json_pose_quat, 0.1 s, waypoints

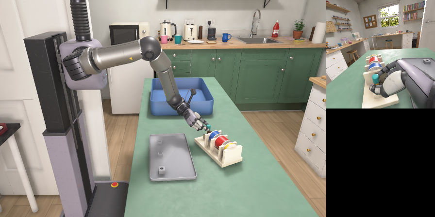R 587 -179 81, 83 -13 -55, -14 -99 2, 18, tips 13 18 104, 13 62 105, 6 36 58, -8 35 50. Base. Camera 385 -1049 583, 1 90 -43, 100 -2 -1
{"arm": {"position": [0.587, -0.179, 0.081], "rotation": [0.043, 0.878, -0.055, 0.474], "gripper": 0.018, "thumb": [0.013, 0.018, 0.104], "index": [0.013, 0.062, 0.105], "middle": [0.006, 0.036, 0.058], "ring": [-0.008, 0.035, 0.050]}, "base": [0.000, 0.000, 0.000]}

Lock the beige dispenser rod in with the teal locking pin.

{"arm": {"rotation": [0.050, 0.877, -0.051, 0.476], "gripper": 0.020, "thumb": [0.013, 0.017, 0.104], "middle": [0.006, 0.037, 0.061], "ring": [-0.008, 0.034, 0.054]}}
